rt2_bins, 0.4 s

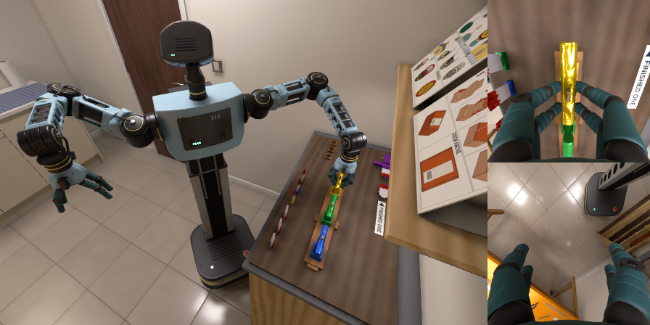R 223 -430 1196, 0 0 -100, 0 100 0, 112, tips 19 -66 131, 19 66 131, -19 66 131, -19 -66 131. L 336 510 988, -1 0 -100, 77 64 0, 15, tips 19 15 130, 19 -16 130, -19 -16 131, -19 15 131. Base. Camera 832 -119 1725, -71 26 -66, 37 93 -3

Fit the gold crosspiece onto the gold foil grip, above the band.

0 128 128 128 128 128 128 0 128 128 128 128 128 128 128 128 128 128 128 128 128 128 140 128 128 128 195 128 141 131 128 111 133 128 110 133 128 146 133 128 128 128
